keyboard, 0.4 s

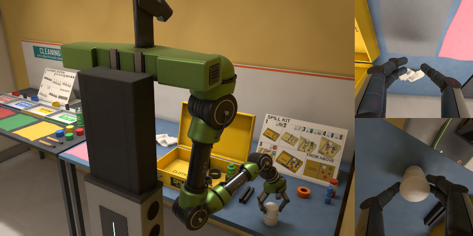R 387 847 1071, 0 100 0, -100 0 1, 48, tips 0 -32 145, 12 32 146, -12 33 147. L -235 694 1627, 9 98 15, -84 0 54, 26, tips 0 22 146, 12 -21 147, -12 -21 147. Base. Camera 1736, 0 38 93, 100 1 0

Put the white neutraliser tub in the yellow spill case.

R> r11 w1 x15 thumb 0 1 0 index 0 -1 0 middle 0 -2 0
